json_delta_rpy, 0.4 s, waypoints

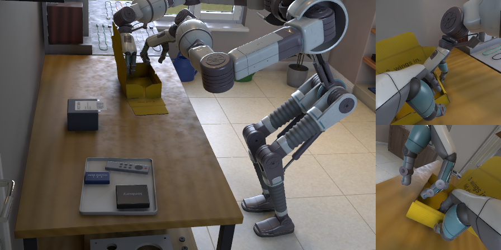R 765 -191 798, 0 6 -100, 4 100 6, 3, tips 21 47 151, 31 68 153, 6 72 153. L 656 -171 861, 0 -26 -97, -100 2 -1, 36, tips 21 -30 153, 30 -87 154, 6 -87 155. Base. Camera 1027 1817 1633, -24 -85 -48, -97 22 9

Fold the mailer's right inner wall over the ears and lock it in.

{"right": {"position": {"x": -0.7, "y": -0.5, "z": -3.0}, "rotation": {"roll": -0.1, "pitch": 0.1, "yaw": 0.0}, "grip": 0.00, "thumb": {"thumb_x": 8.9, "thumb_y": 44.2, "thumb_z": -25.1}, "index": {"index_x": -2.4, "index_y": -28.6, "index_z": -15.0}, "middle": {"middle_x": 0.6, "middle_y": -16.2, "middle_z": -8.2}}, "left": {"position": {"x": -0.1, "y": -2.8, "z": -0.7}, "rotation": {"roll": 0.0, "pitch": 0.0, "yaw": 0.3}, "grip": 0.36, "thumb": {"thumb_x": 0.0, "thumb_y": 3.3, "thumb_z": -0.2}, "index": {"index_x": 0.0, "index_y": -2.7, "index_z": -0.1}, "middle": {"middle_x": 0.0, "middle_y": -2.4, "middle_z": -0.1}}, "base": {"forward": -0.1, "left": 0.1, "turn_left": 0.0}}
